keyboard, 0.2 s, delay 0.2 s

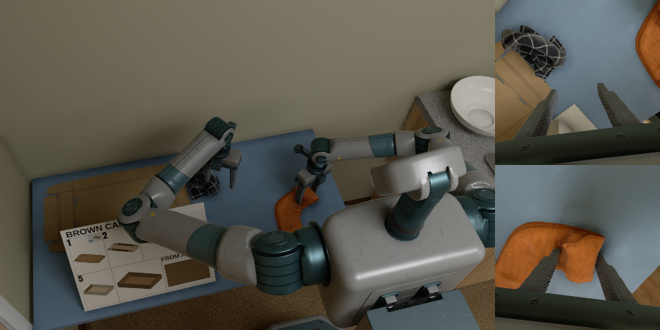R 271 1534 943, -7 100 -5, 79 8 61, 67. L -41 1373 894, 0 100 0, 96 0 -28, 74. Base. Camera 1550, 3 82 57, 100 -4 0

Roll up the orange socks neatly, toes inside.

R> d1 x3
